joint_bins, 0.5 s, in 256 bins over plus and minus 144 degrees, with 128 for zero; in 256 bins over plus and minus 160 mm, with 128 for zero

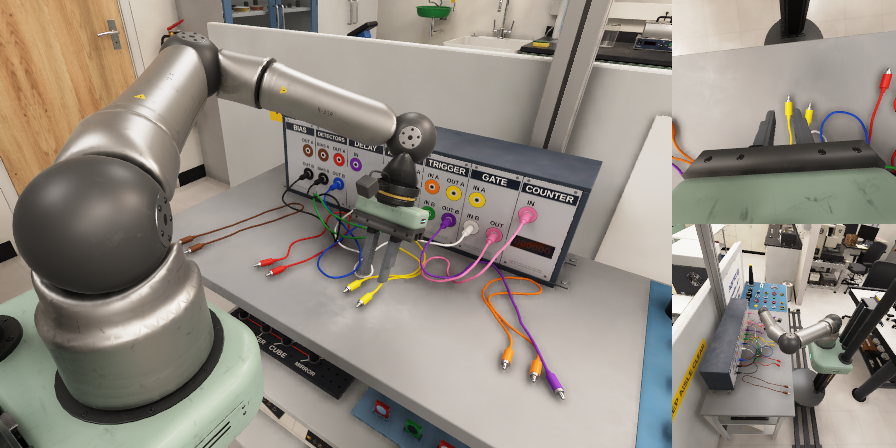R joints -46 80 -79 119 66 83 112, 388 -80 885, -37 0 -93, 1 100 0, 24. Torso joints 570. Base. Camera -78 -336 1306, 69 50 -53, 59 -81 1

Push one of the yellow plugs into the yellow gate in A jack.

128 128 129 129 129 128 131 57 127 128 128 128
